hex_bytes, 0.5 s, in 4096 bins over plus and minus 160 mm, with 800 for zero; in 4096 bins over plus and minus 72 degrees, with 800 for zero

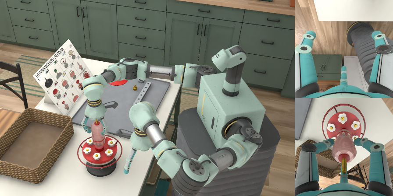R -215 1110 1156, 0 100 0, -19 0 -98, 57, tips 0 -36 146, 32 19 146, -31 19 146. L -7 1038 910, 0 100 0, -23 0 97, 142, tips 0 82 147, 71 -41 147, -71 -41 147. Base. Camera 1362, 1 63 78, 100 -1 0

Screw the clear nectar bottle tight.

7FF8047FE8048033467FB8007B480083D8228017BF8128018007FE800800800800000800800800800800800800800800800800800
